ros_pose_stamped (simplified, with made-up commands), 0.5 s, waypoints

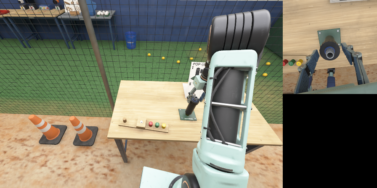R 556 -87 185, 2 0 -100, 31 -95 1, 72. Base. Camera -2 151 777, 66 14 -74, 21 -98 0
pose: {position: {x: 0.5557, y: -0.0872, z: 0.1848}, orientation: {x: 0.988, y: 0.155, z: 0.009, w: 0.003}}
gripper: {position: 0.0721}
base: {forward: 0.0000, left: 0.0000, turn_left: 0.000}

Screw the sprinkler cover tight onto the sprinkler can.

pose: {position: {x: 0.5567, y: -0.0870, z: 0.1839}, orientation: {x: 0.948, y: 0.320, z: 0.007, w: 0.002}}
gripper: {position: 0.0720}
base: {forward: -0.0001, left: -0.0002, turn_left: 0.000}
